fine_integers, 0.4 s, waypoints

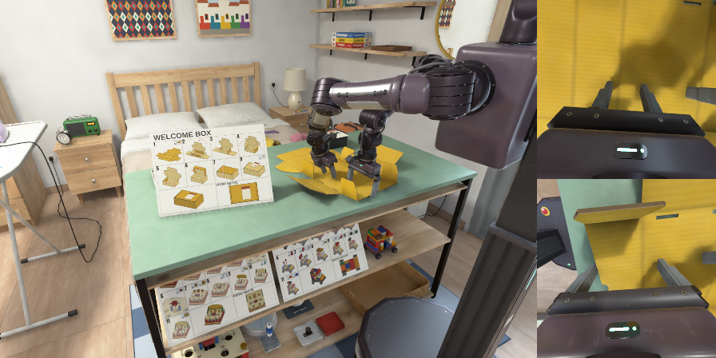R 382 37 19, 6 0 -100, 100 1 6, 110. L 557 44 18, 1 -43 -90, -100 -2 0, 49. Base. Camera -313 929 613, 75 -49 -45, -55 -83 -2
38246,3731,1907,21810,22021,591,11000,55723,4417,1779,19896,-19605,4562,4921,0,0,0

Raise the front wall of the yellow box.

40157,3762,5085,21713,22050,808,11000,55179,4403,722,19983,-19568,4484,4984,-77,-8,-3
